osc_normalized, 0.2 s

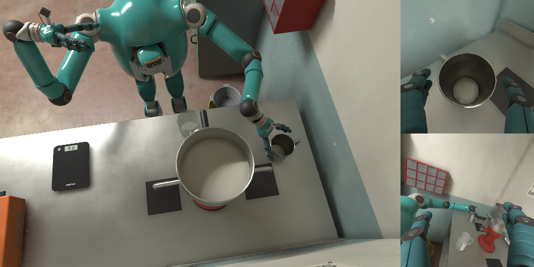R 283 -146 529, 16 98 -7, 91 -12 39, 126, tips 0 -75 146, 12 74 147, -12 74 147. L 624 516 120, 49 58 -65, 76 -65 0, 126, tips 0 75 145, 12 -74 147, -12 -74 147. Camera 964 133 1252, -36 4 -93, 15 99 -1

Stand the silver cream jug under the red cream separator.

[0.000, 0.000, 0.000, 0.000, 0.000, 0.000, -1.00, 0.000, 0.000, 0.000, 0.000, 0.000, 0.000, 0.000, 0.000, 0.000, 0.027, 0.028, -0.067, -0.002, 0.002, 0.007, -1.00, 0.000, 0.000, 0.000, 0.000, 0.000, 0.000, 0.000, 0.000, 0.000]
